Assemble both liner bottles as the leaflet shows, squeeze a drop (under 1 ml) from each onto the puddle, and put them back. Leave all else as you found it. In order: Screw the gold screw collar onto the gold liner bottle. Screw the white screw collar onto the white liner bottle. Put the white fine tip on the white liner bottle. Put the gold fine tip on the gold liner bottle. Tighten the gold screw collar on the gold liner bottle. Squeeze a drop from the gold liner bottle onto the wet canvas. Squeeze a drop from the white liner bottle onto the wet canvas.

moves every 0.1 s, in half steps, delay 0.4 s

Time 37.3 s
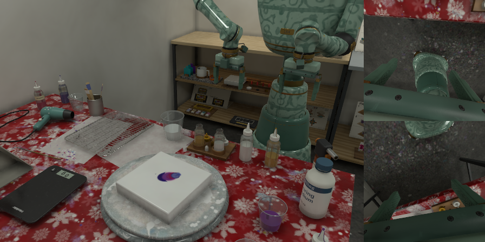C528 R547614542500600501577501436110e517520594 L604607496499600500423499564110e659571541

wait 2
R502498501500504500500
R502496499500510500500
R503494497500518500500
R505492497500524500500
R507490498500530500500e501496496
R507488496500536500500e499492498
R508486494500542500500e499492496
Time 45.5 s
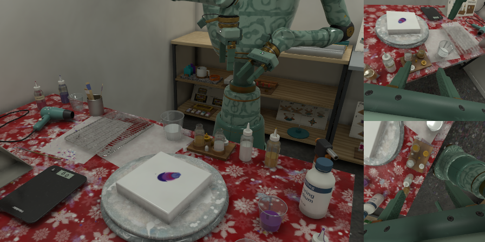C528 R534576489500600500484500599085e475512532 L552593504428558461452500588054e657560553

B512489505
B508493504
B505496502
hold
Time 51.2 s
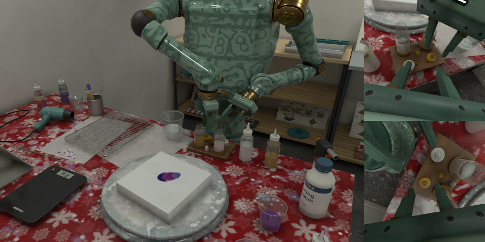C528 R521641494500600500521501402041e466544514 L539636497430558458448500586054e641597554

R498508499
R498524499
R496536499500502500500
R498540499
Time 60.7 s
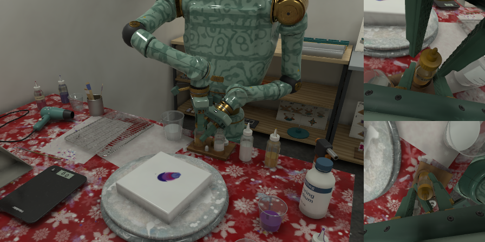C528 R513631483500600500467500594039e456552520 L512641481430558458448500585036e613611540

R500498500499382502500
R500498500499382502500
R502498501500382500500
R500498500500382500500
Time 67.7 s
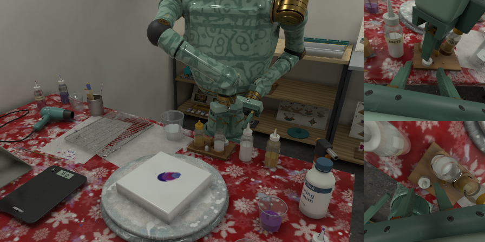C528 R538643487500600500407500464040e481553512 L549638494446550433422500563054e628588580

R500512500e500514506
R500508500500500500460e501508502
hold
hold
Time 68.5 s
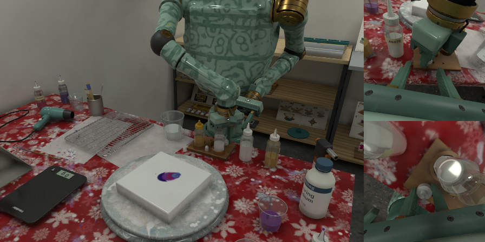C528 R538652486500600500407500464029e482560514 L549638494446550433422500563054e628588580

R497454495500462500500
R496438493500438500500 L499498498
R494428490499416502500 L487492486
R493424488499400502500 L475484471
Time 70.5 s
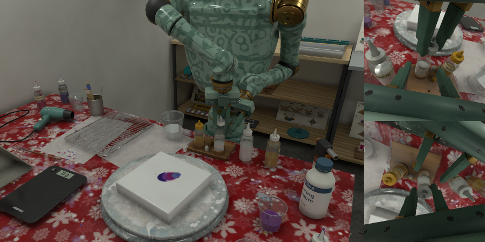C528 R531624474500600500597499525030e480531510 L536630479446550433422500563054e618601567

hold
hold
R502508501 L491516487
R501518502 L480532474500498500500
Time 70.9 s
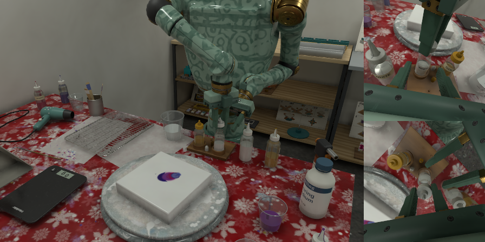C528 R531624473500600500590500544030e481532510 L537630479446550433422500563054e618601567

R500522500 L472544466
R500518500 L472546466500498500492
R500514500e500518500 L477538471
R500510500e496520501 L484524481
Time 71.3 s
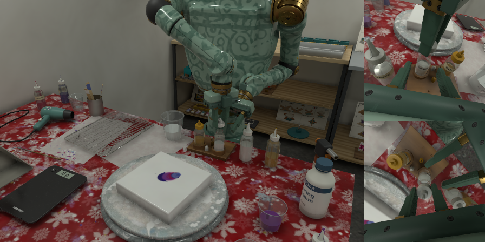C528 R531626473500600500590500544030e481533509 L534633476446550432422500562054e616603564

R499508502e496518501 L494512492
R499510502e496518501 L499504498
Re498514499
hold
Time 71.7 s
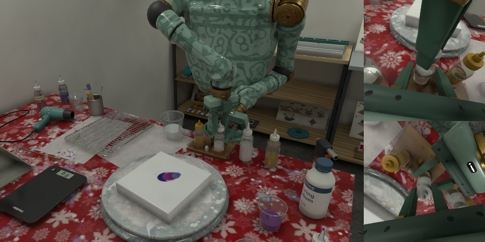C528 R531629473500600500590500544030e481536510 L530641470447550432421500562046e610607559

hold
L500498500500500500460
L500500500500500500460
L500500500500500500463
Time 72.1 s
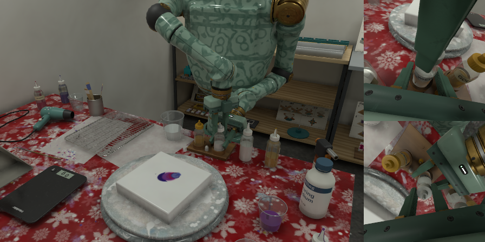C528 R531629473500600499590501544030e480537510 L529642470447550432421500562046e609607558

R502512501
hold
hold
R501506502
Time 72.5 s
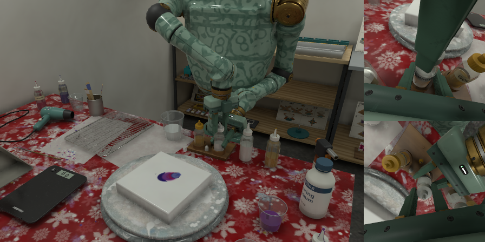C528 R531629473500600499590500544029e480537510 L529642470447550432421500562036e609607558

R501504502
R501502504
R499502504
R498502501
R498502499
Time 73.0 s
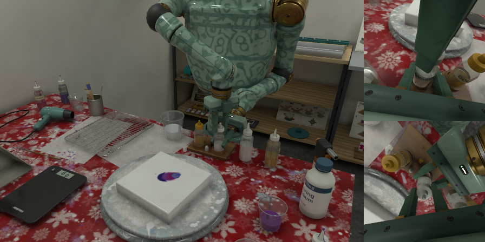C528 R531629473500600499590500544029e480537510 L529642470447550432421500562036e610607558

R499502498
R499502496
R501502496
R504502499
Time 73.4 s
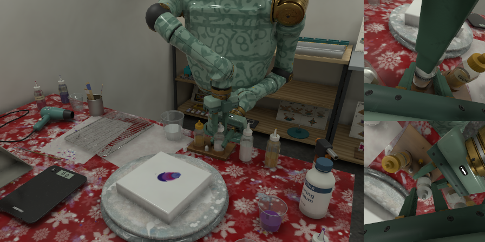C528 R531629473500600500590500544029e480537510 L529642470447550432421500562036e609607558

hold
R506500502500498500500
R505498503
R505498505
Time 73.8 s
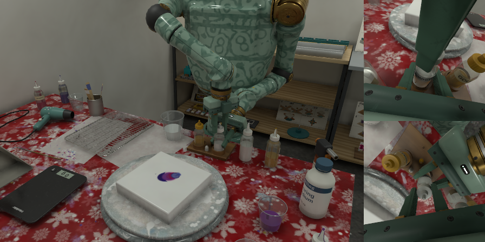C528 R531630473500600500590500544029e480538510 L529642469446550432421500562036e610607558

hold
R500498506
R497498503
hold
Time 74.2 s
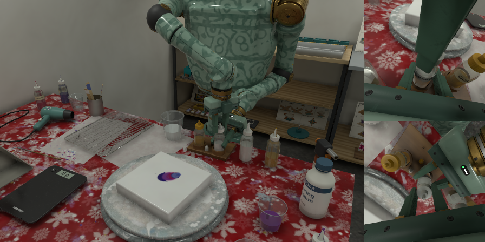C528 R531630473500600500590500544029e481538510 L529642469446550432421500562036e610607558

R496500499
R497500497
R499500496
R503500495
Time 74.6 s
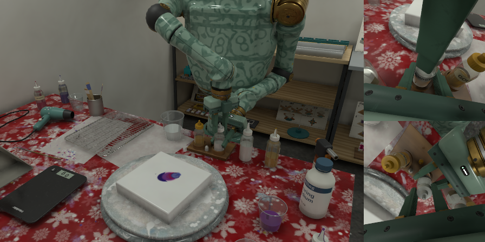C528 R531629474500600500589500545029e480538510 L529642470447550432421500562036e610607559

R505500497
R506498500
R504498501
R501500502
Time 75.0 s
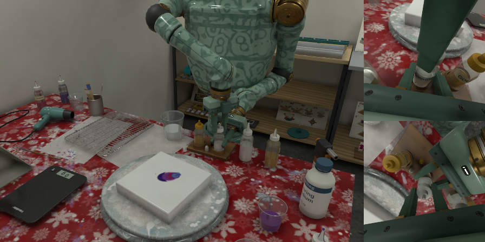C528 R530630473500600500590500545029e480538510 L529642470447550432421500562036e610607558

R499504504
R499506502
R501504502
hold
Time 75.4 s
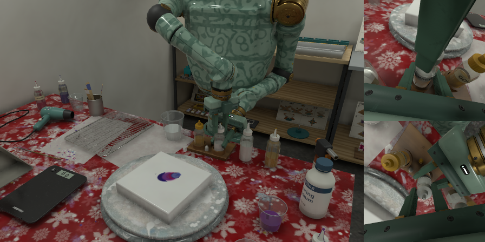C528 R531630473500600500590500545029e481538510 L529642469446550432421500562036e610607558

hold
R502504501501548498500
R504504501501598498500
R504504501501616498500
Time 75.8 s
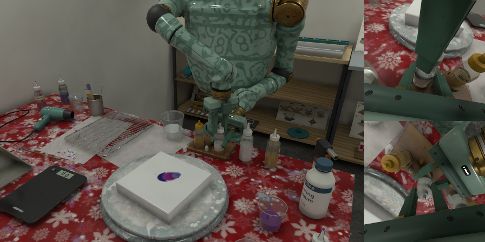C528 R531630473499600500590501544029e481538510 L529642469447550432421500562036e610607559

R504504499499616496500
R502502499499616496500
R502502499499618498500
R503502497499618498500
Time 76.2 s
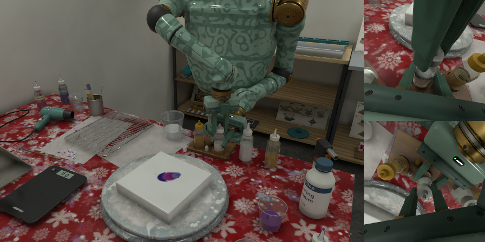C528 R531630473499600500600501500029e481539510 L529642470447549431421500562036e610607558

R503502497497618497500e486522505
R501502496497618497500
R501502496497618497500
R501502496496618499500
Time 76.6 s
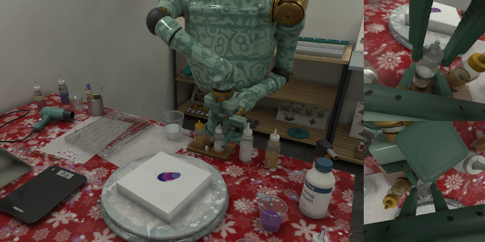C528 R531630473499600501566502425029e480542510 L529642470446549431421500562036e610607559

R499502496496618499500
R499502496496616499500
R497502497496618501500
R497502497498618501500
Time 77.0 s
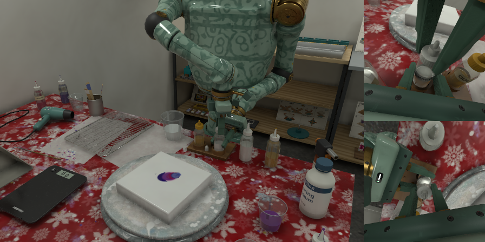C528 R531631473500600502484502401029e478546511 L529642469446549431421501562036e610607559

R496502499498618501500
R498502499498618501500
R498502499499618502500
R498502499499618502500
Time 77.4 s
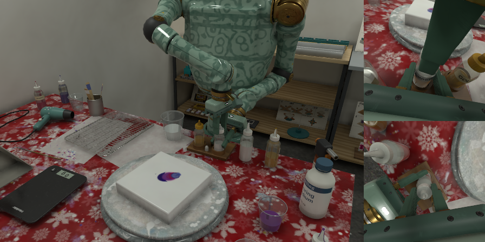C528 R531631473501600501410501457029e476549512 L529642469446549431421500562036e610607558

R498502501500616500500e496530509
R498502501500618500500
R498502501500618500500
R499502502500618500500
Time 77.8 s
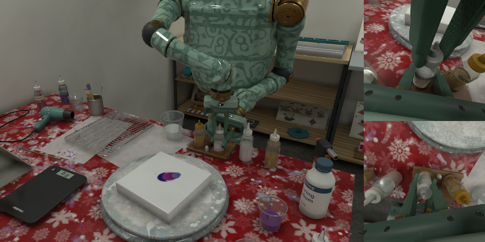C528 R531631473501600500405500532029e475553513 L529642469446549432421500562036e610607558

R499500502500616500500
R499500502501616498500
R501500502501618498500
R502500501501618498500
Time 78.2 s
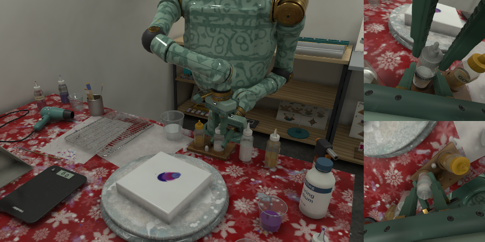C528 R531631473500600500463500593029e474560515 L529642469446549432421500562036e609607558

R502500501501608498500
R500500500501568498500
R500500500500526500510
hold
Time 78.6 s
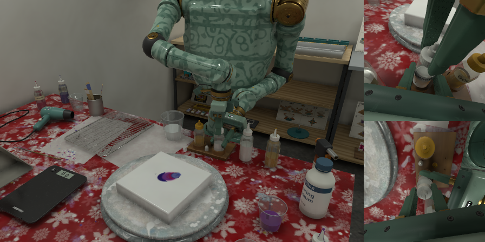C528 R531631473500600500557500582029e475566517 L529642470447550432421500562036e610607558

hold
hold
R502500501498490499500
R500500500500452500500
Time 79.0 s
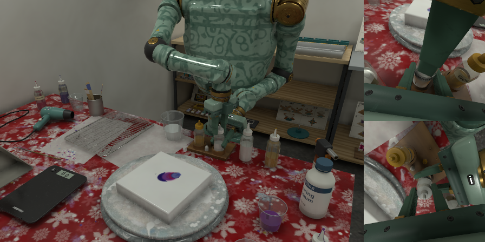C528 R531631473500600501579500561039e475568518 L529642469447550432421500562036e610607558

R500498500500410500500
R500498500500388500500
R500498500500386500500
R498498499500386500500
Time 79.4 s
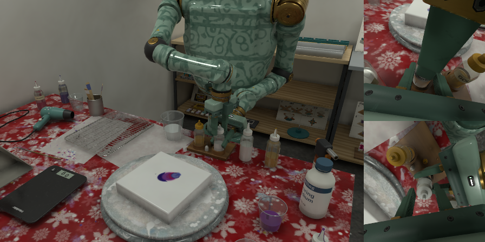C528 R531631473500600500562500578039e475567518 L529642469447550432421500562036e610607558

R498498499500386500500
R500500500499386502500
R500500500499384502500
R500498500500386500500
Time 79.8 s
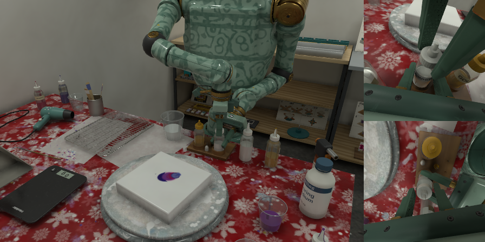C528 R531631473500600500492500600039e474560515 L529642469447550432421500562036e610607558

R501498498500386500500e502484494
R501498498500386500500
R502498499500386500500
R502498501500386500500
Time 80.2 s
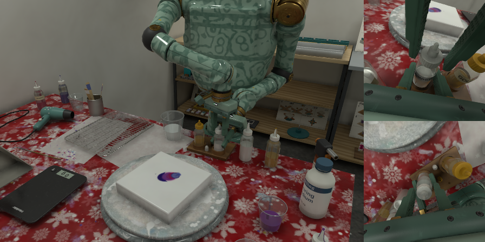C528 R530631473500600500420500559039e475555513 L529642469447550432421500562036e610607558

R502500501498386499500
R500500500498386499500
R500498500499386502500
R502498501499386502500
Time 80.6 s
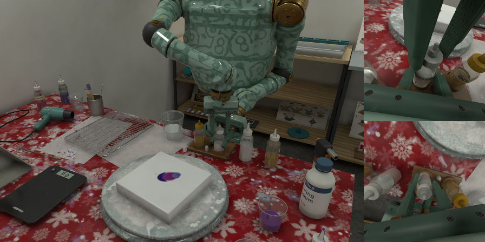C528 R531631473500600500402500478039e476551512 L529642469447550432421500562036e610607558

R504498501500394500500
R501500502500434500500
R500500500500476500461
R500500500
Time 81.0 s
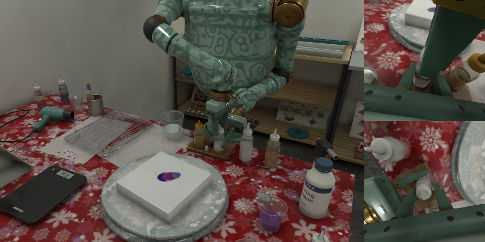C528 R531631472500600500452500412039e477546511 L529642469447550432421500562036e610607558

hold
hold
R498498499500508500500
R498500499500548500500
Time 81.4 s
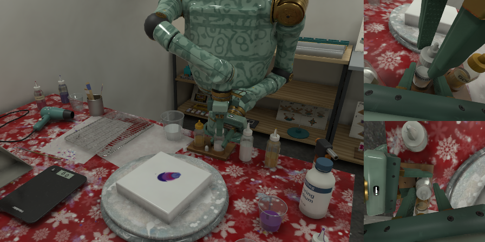C528 R531631473500600500480500402029e478545511 L529642469447550432421500562036e610607558

R498500499500590500500
R498500499500610500500
R498500499500614500500
R498500499500614500500e490524508
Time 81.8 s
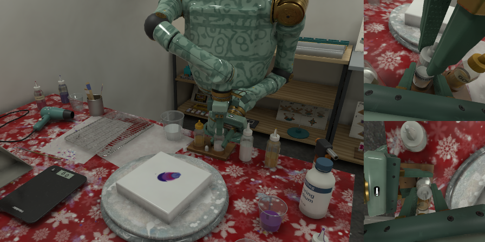C528 R531631473500600500466500406029e478546511 L529642469447550432421500562036e610607558

R498500499500614500500
R498500501499614498500
R499500502499616498500
R499500502500616500500
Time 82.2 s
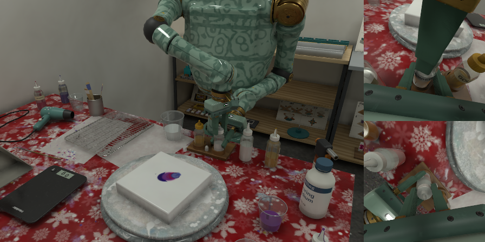C528 R531631473500600501407500462029e477550512 L529642469447550432421501562036e609607558

R499500502500614500500
R501500502499614498500
R501500502499614498500
R501500502499614498500
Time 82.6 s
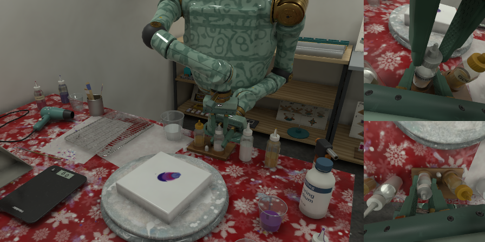C528 R530631473500600501411499545029e475554513 L529642470447549431421501562036e609607559

R502500501498616499500
R502500501498614499500
R502500501498614499500
R502500501498614499500
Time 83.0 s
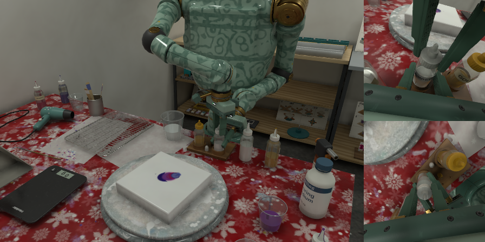C528 R530632473500600501475499597029e474559515 L529642470447549431421501562036e610607559

R502500499498610499500
R500500500501572498500
R500500500
hold
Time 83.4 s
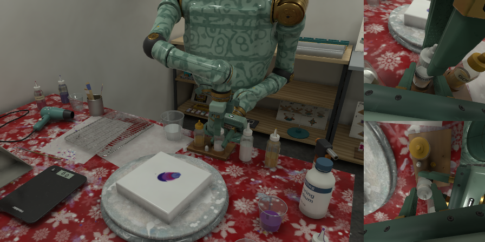C528 R531632473500600500555500583030e475565517 L529642470445549432422500563036e611607557

hold
R500500500500514500500
R500500500500524500500
R500500500500528500500e504516507
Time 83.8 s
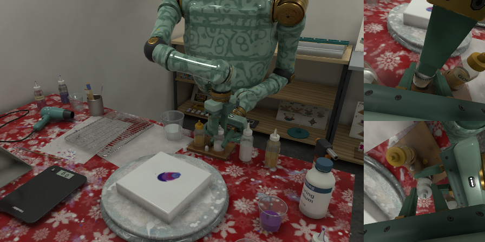C528 R531632473500600500577500564029e475567518 L529642470445550433423500563036e611607557

R500500500500526500500
R500500500500518500500
hold
hold
